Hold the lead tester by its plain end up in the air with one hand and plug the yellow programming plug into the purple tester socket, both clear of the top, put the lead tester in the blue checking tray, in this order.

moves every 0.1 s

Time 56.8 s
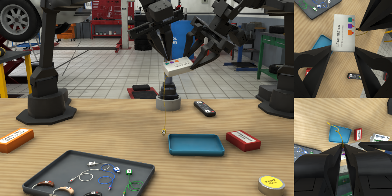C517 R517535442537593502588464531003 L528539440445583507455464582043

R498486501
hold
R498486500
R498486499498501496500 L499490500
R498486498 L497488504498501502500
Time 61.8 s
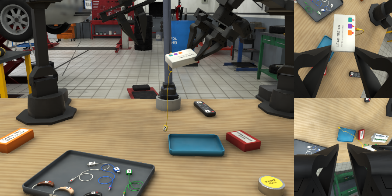C517 R496524446538593500589464530017 L531533438446584502455470584043

R449491519 L513472503478499503500
R458492515 L513474502477499503500
R468493512 L514478500479498503500
R480493508 L514480498480499503500
L513481498483499503500
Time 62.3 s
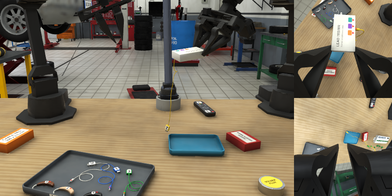C517 R483524450538592500588464529017 L535530437447582479454492588043

L511481499485499503500
L508482500488498503500
L505487502491499504500
L502495504
L501504504496501504500
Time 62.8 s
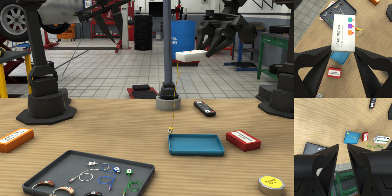C517 R482524450538592500588464529017 L537532437447579470452501588043

L500514504
L500526503498501503500
L499537502499500502500
L500543502
L499548502
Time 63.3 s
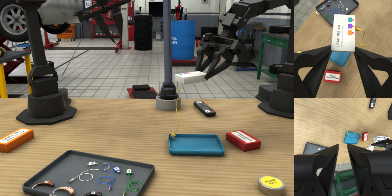C517 R482524450538592500588464529017 L537548437447579470452502588043

L498552503
L498553503
L498553504
L499551503
L499548503
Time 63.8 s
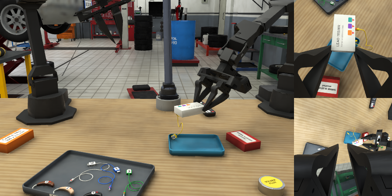C517 R482524450538592500588464529017 L537571438447579470453502588043

L498542502
L498535501
L497528500
L498520500
L498514500
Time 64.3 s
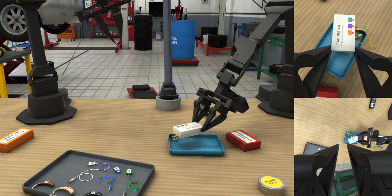C517 R482524450538592500588464529017 L537585438447579470453502588043

L499509500
L499506500
hold
L498500499
L498498499
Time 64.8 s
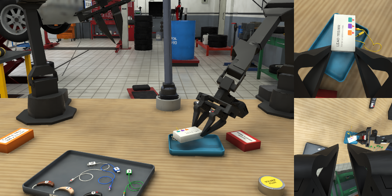C517 R482524450538592500588464529017 L537588439447579470453501588043

hold
hold
L500500494
L502505489498499502500
L502509487
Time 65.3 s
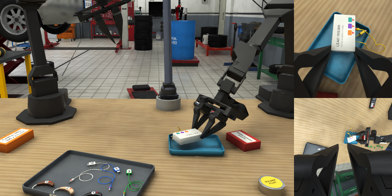C517 R482524450538592500588464529017 L538590438446579470454502589043

L503510488498498502500
L502508493
L500506497
L499503498
L499502498
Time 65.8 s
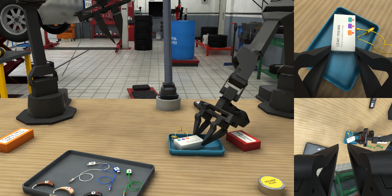C517 R482524450538592500588464529017 L538594436446578469453503588043

L499502499
L499501499
L499500499
hold
hold
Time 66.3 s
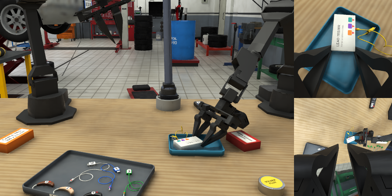C517 R482524450538592500588464529017 L538595435446578468452503588043

hold
L500500500500500500511
hold
hold
hold
hold
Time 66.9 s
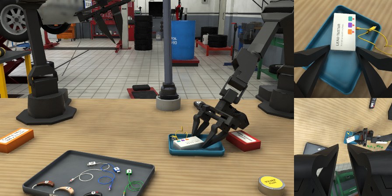C517 R482524450538592500588464529017 L538596436446578468452502588054

hold
L500495499
L501486499499500502500
L502473499
L505459500
L507446501497499503500
